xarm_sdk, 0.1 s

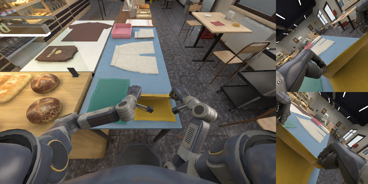R 436 -222 108, 38 8 -92, 90 18 39, 0, tips 15 38 125, 23 53 126, 6 53 126, -13 47 121, -28 49 109. L 442 -1 110, 38 -8 -92, -90 19 -39, 1, tips 16 -36 125, 22 -52 126, 6 -53 126, -12 -47 122, -28 -49 109. Base. Head 0 54. Camera 105 0 615, 58 0 -81, 0 -100 0
right.set_servo_cartesian([436.2, -222.2, 108.4, 157.2, -0.1, 101.4])
right.set_gripper_position(0)
right.move_thumb(14.7, 38.1, 125.2)
right.move_index(22.6, 53.2, 126.4)
right.move_middle(5.8, 52.6, 126.1)
right.move_ring(-12.5, 47.0, 121.2)
right.move_little(-27.7, 48.9, 109.3)
left.set_servo_cartesian([441.9, -0.8, 109.9, -157.2, 0.0, -102.1])
left.set_gripper_position(10)
left.move_thumb(15.7, -36.2, 125.0)
left.move_index(22.1, -51.9, 126.2)
left.move_middle(5.8, -52.8, 126.3)
left.move_ring(-12.5, -46.9, 121.9)
left.move_little(-27.7, -48.7, 109.0)
base.move(0.0, 0.0, 0.0)
head.move(0.1, 54.3)

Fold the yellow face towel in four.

right.set_servo_cartesian([426.3, -223.1, 104.1, 156.2, 0.1, 101.4])
right.move_thumb(19.8, 77.3, 104.4)
right.move_index(18.5, 30.7, 115.2)
right.move_middle(5.1, 39.9, 119.1)
right.move_ring(-12.5, 46.8, 121.1)
right.move_little(-27.5, 48.5, 109.2)
left.set_servo_cartesian([432.0, -0.7, 105.5, -156.5, 0.1, -102.2])
left.set_gripper_position(0)
left.move_thumb(19.8, -74.6, 104.7)
left.move_index(18.2, -28.2, 114.9)
left.move_middle(5.1, -40.9, 120.0)
left.move_ring(-12.5, -46.8, 121.9)
left.move_little(-27.0, -48.6, 108.9)
